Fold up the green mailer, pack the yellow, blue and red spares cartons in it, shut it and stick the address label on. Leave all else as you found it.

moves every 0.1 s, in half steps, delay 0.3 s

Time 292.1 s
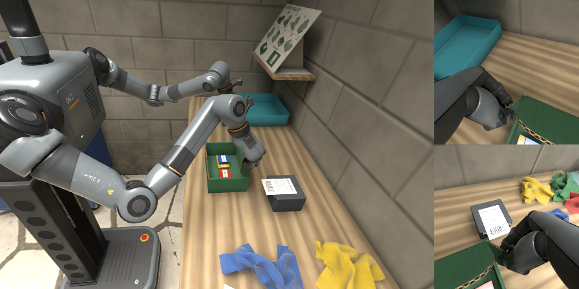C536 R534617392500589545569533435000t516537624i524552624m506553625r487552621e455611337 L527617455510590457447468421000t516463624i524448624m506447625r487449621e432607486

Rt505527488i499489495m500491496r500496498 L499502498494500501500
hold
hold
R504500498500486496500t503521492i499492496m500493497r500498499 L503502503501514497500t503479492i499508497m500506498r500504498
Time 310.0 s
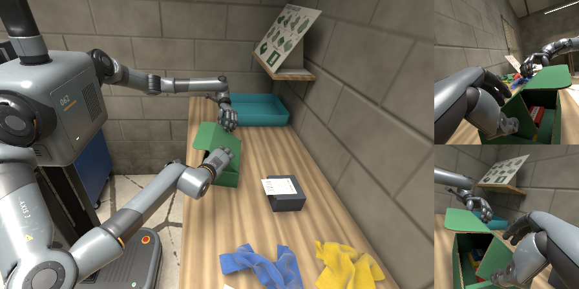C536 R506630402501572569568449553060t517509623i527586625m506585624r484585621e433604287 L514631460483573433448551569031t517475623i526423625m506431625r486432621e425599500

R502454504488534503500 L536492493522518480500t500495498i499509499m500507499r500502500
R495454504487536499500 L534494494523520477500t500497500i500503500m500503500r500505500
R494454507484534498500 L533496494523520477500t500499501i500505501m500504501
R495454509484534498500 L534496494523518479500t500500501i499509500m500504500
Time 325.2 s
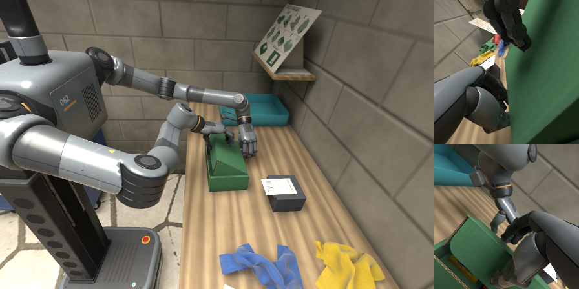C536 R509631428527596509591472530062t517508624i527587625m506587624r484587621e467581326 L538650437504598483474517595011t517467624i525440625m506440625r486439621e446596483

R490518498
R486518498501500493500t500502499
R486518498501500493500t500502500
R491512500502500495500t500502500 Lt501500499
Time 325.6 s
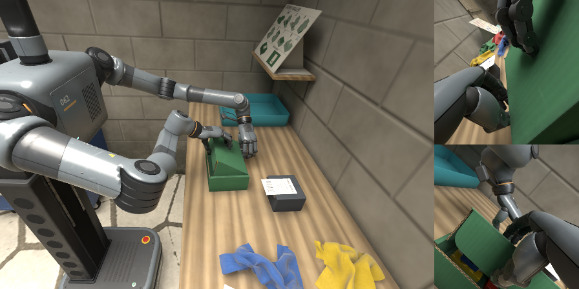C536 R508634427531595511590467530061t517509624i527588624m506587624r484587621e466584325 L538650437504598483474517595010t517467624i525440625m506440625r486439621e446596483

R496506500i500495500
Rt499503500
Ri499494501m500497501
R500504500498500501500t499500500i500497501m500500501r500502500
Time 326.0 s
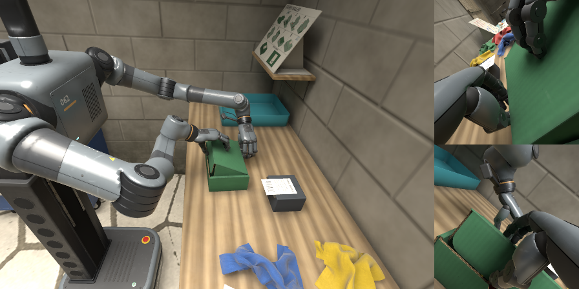C536 R506637427535593512588463529066t518507623i528590624m506589624r484587621e465587325 L538650437504598483474517595010t518466623i525440625m506440625r486439621e446596483

R500504500497500508500t499494501i500503501m500506500r499508500 Lt500500501
R502506499495498513500t499491501i501506501m500510500r499509500
R504508500494498516500t499491500i501506500m500509499
R503506501494500516500t500496500i500503500m500503500e507484506
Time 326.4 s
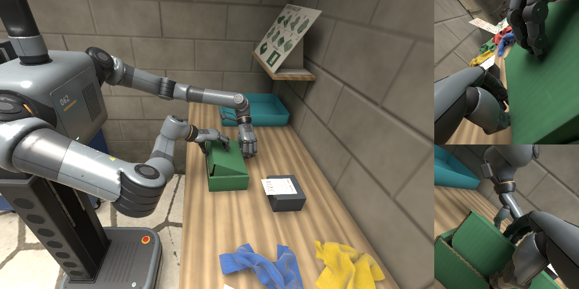C536 R506637427534593511589464529068t517505623i527590625m506589625r484589621e465587325 L538650437504598483474517595010t517466623i525440625m506440625r486439621e446596483

R492504497495500513500i500501500 Lt500499500
R484502494496498511500m500499500
R481502491497498508500i500497501m500498500
R483502490496500506500i500495501m500497500 L500500500
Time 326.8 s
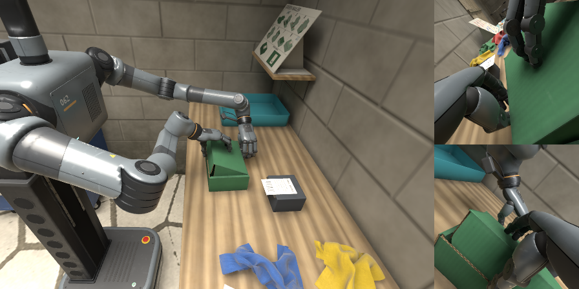C536 R506638427524597508592475530086t516496624i528599625m506598625r483597621e466585326 L538650437504598483474517595011t517467624i525440625m506440625r486439621e446596483

R486510493499500503500i499494501m500496500
R488518497501500497500i499494501 Lt500501500
R490522498502500495500i499494501m500497500
R490522498502500495500m500497500
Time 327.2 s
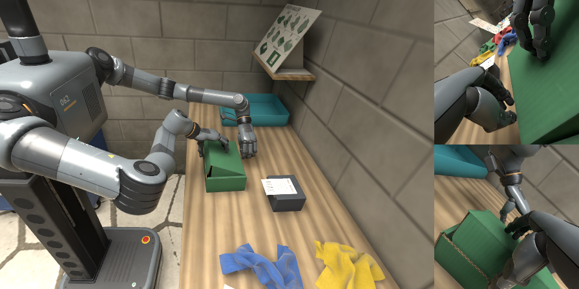C536 R503637426520598507593479531087t516496624i529601624m506600624r483597621e466584324 L538650437504598483474517595010t517466624i525440625m506440625r486439621e446596483

R491524500500500496500i499495500
R493524499501500497500
R493522499
R493520499501500497500m500497501
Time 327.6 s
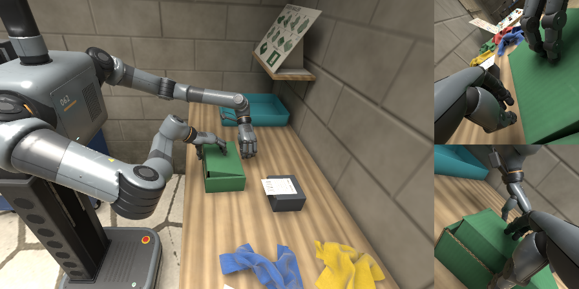C536 R501641425524597508592474531085t516496624i528597625m506598624r483597621e465586323 L538650437504598483474517595011t517467624i525440625m506440625r486439621e446596483

Ri500498501
Rm500496501
R498504501i500499501
Ri500500501
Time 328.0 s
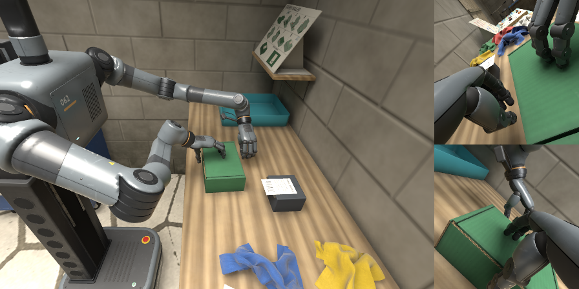C536 R500645425527596509591472530084t516496624i528595625m506598624r483597621e464589324 L538650437504598483474517595011t517467624i525440625m506440625r486439621e446596483

R497502499499500503500i500498500r500498500 L503498501t500497500i500503500m500503500r500503500
R495486498498500505500t501506500i499493499m500492500r501492500e505486498 L508484503500498500500t500493498i500504499m500503499
R494470496498498505500t501510500i499492499m500488500r501489500e508476494 L512466508500496500500t500497500i500503500m500503500r500502500
R494458496498498505500t500509499i499491499m500489499r501489500e508476492 L508448518500496500500t501493498i500504499m500502499r500501500
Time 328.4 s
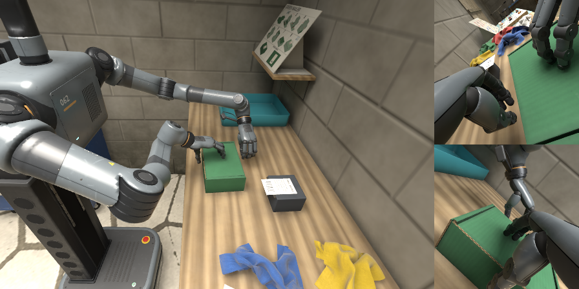C536 R500645425527596509591472530083t516496624i528594626m506598625r483597621e463590324 L538650437504598483474517595011t517467624i525440625m506440625r486439621e446596483

R494456496498500505500t500508500i499489500m500488500r501489500e508478492 L499436527t500501501i500500501m500501500
R493458494498500505500t500509500i499488500m500488500r501488500e508476492 L493428534500498500500i500499500
R499458492t500510500i499488500m500488500r501488500 L487430539
R524468465500504496500t500509500i500495500m500495500r500495500 L464448547505488502500
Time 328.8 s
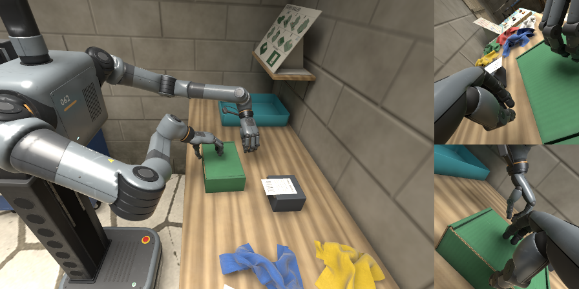C536 R499639424523597508592476532061t517506624i527584625m506585624r484584621e465586322 L540642440505598483471517594000t517460623i524444624m506443624r486442621e446594484

R555476436504510485500t500509500i500496500m500495500r500496500 L439470551509476505500
R567480424504512479500t500501500i500497500m500498500e485488441 L427476552510472507500e416478577
R568480422504514479500t501510498i499491499m500494499e484486444 L425478553510472507500
R569480424506514478500t500504500i500499500m500499500e481490447 L428478554510472507500
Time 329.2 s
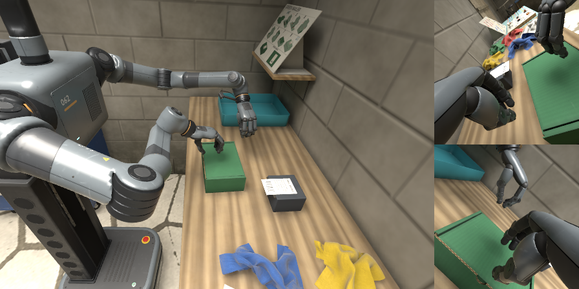C536 R502631419524597507592475529038t517517624i526572625m506573625r485572621e465581319 L534629449505599486464515592003t517463624i524443625m506443624r486442621e441589494

R569482424506514478500t500510498i500497499m500498499e480492450 L428480554510472507500
R571484423506512478500t499499500i500504500m500502500e480492454 L429480553510474507500
R570488425506512478500e479500461 L433482547510476507500
R571504434505512476500e482510475 L460488529507484506500
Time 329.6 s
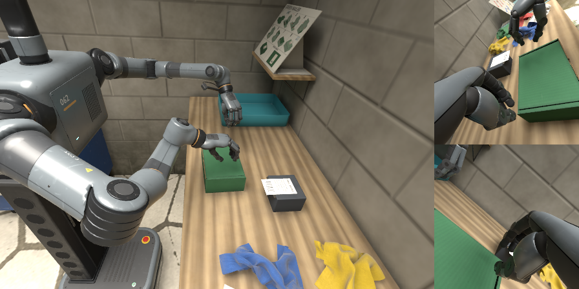C536 R516627404539592508590461520026t518524623i525566624m506568624r485571621e462579306 L520625460504600493447508584004t517463624i524443625m506443624r486442621e422583509

R570530445503510477500e488522492 L487496510
R563566470503506481500e495540513
R549584492504502485500e500548530 L504502500
R525556502502500490500e500536524
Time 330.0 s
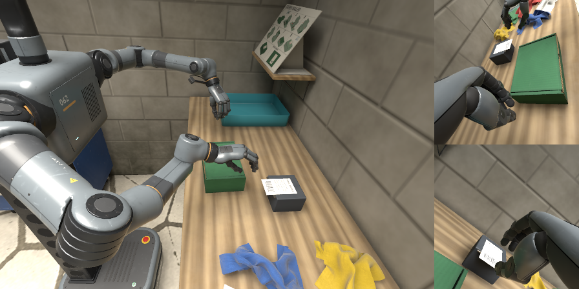C536 R534625386556582506582443510029t517524623i526570624m506570624r485570621e458579298 L506620470501600500432500574003t517463624i524443625m506443624r486442621e407571516

R505518502500500496500
hold
hold
hold
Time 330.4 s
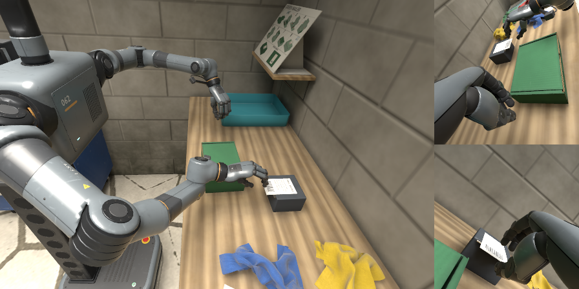C536 R543638383563577506577436507030t517524623i526570624m506570624r485570621e457587302 L507621470500600500433500574003t517463624i524443625m506443624r486442621e407571516

R501500502
hold
L500500500
hold
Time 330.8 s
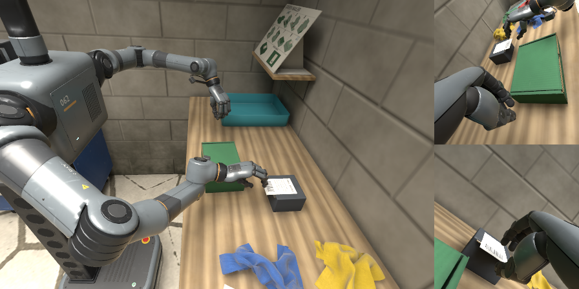C536 R543638383564577506576436507030t517524623i526570624m506570624r485570621e457587302 L507621470500600500433500574003t517463624i524443625m506443624r486442621e407571516

hold
R512514501
R524526505
R527524506
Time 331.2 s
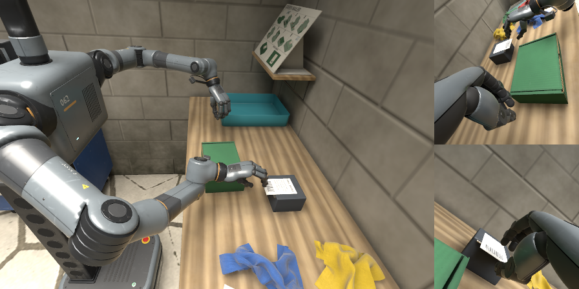C536 R542638384564577506576436507030t517524623i526570624m506570624r485570621e457587302 L507621470500600500433500574003t517463624i524443625m506443624r486442621e407571516

R526516504
R525508502 L500500500
R525502502
R525502502e509496516
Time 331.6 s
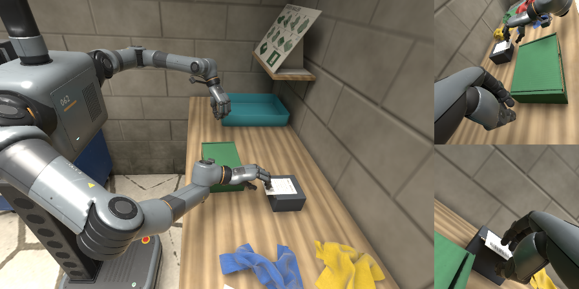C536 R547642384564577506576436507030t517524623i526570624m506570624r485570621e458590305 L507621470500600500433500574003t517463624i524443625m506443624r486442621e407571516

R521502504
R513500501
R504500498
hold
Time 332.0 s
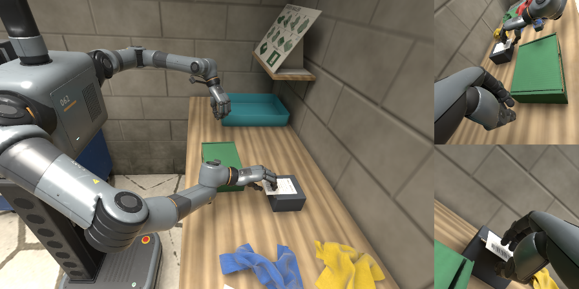C536 R553643385564577506576436507030t517524623i526570624m506570624r485570621e459590309 L507621470500600500433500574003t517463624i524443625m506443624r486442621e407572516

hold
hold
hold
Rt500504500i500496500m500496500r501494500
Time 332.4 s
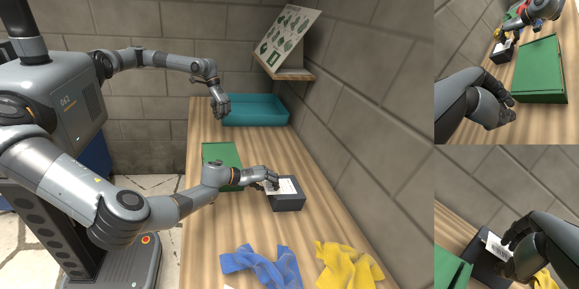C536 R554644385564577506576436507030t517524623i526570624m506570624r485570621e459590310 L507621470500600500433500574003t517463624i524443625m506443624r486442621e407572516

hold
Rt500504500i500496500m500496500r501494500
Rt500503500i500496500m500496500r501494500
Rt500503500i500496500m500496500r501494500
Rt500503500i500496500m500496500r501494500
Rt500503500i500496500m500496500r501494499
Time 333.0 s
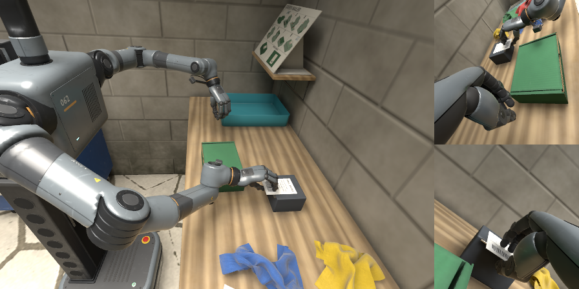C536 R554644385564577506576436507022t517527623i525566624m506566624r486565621e459590310 L507621470500600500433500574003t517463624i524443625m506443624r486442621e407572516

Rt500503500i500496500m500496500r501494499
Rt500504500i500496500m500496500r500495500
Rt500504500i500496500m500496500
Rt500504500i500496500m500496500r500501500
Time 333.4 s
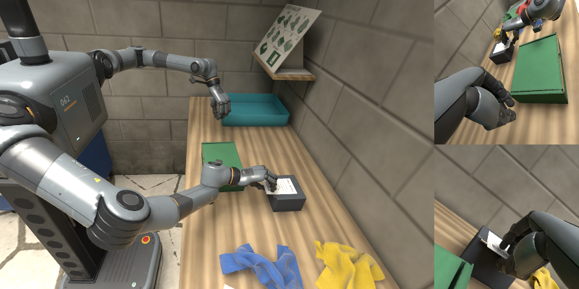C536 R554644385564577506576436507014t517531623i525561624m506561624r487557621e459590310 L507621470500600500433500574003t517463624i524443625m506443624r486442621e407572516

Rt500501500i500495500m500501500r500500499
Rt500502500i500499500m500499500r500499499
Rt501508498i500497498m500498499
hold
